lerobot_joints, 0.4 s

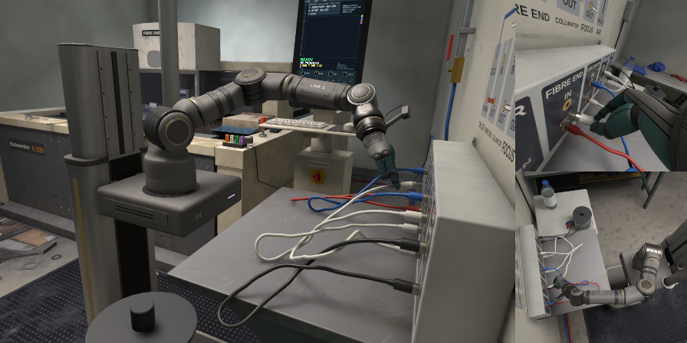R joints -64 65 -79 81 23 54 103, 606 46 107, 49 -5 -87, -2 -100 5, 0, tips 12 32 104, 14 49 106, 6 38 55. Torso joints 504. Base. Camera 633 -671 318, -41 87 -28, 90 44 3
{"j1.pos": -64.1, "j2.pos": 65.3, "j3.pos": -79.3, "j4.pos": 81.0, "j5.pos": 22.6, "j6.pos": 54.3, "j7.pos": 103.0, "grip.pos": 0, "thumb_x.pos": 12.4, "thumb_y.pos": 32.1, "thumb_z.pos": 104.4, "index_x.pos": 14.0, "index_y.pos": 48.6, "index_z.pos": 106.0, "middle_x.pos": 5.7, "middle_y.pos": 37.6, "middle_z.pos": 55.0, "t1.pos": 504.2, "forward.pos": 0.0, "left.pos": 0.0, "turn_left.pos": 0.0}

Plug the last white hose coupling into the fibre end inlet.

{"j1.pos": -62.5, "j2.pos": 64.7, "j3.pos": -79.3, "j4.pos": 80.2, "j5.pos": 22.5, "j6.pos": 54.1, "j7.pos": 101.9, "grip.pos": 0, "thumb_x.pos": 13.3, "thumb_y.pos": 38.3, "thumb_z.pos": 102.4, "index_x.pos": 14.9, "index_y.pos": 40.9, "index_z.pos": 103.6, "middle_x.pos": 5.7, "middle_y.pos": 37.6, "middle_z.pos": 55.1, "t1.pos": 504.2, "forward.pos": 0.0, "left.pos": 0.0, "turn_left.pos": 0.0}
